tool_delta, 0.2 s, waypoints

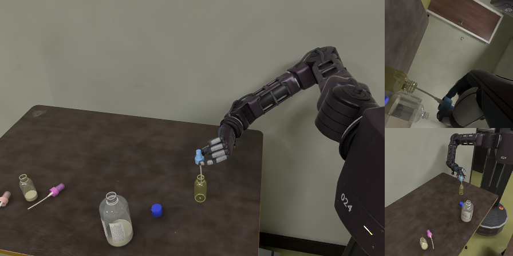R 21 587 631, -90 25 -35, 31 -20 -93, 10, tips 12 24 104, 13 55 105, 5 38 53, -9 36 47, -18 35 43. Camera 731, 0 61 79, 100 0 0

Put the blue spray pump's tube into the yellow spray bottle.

R520498505500500500490t501511497i501490497m500500500r500500500l500500500
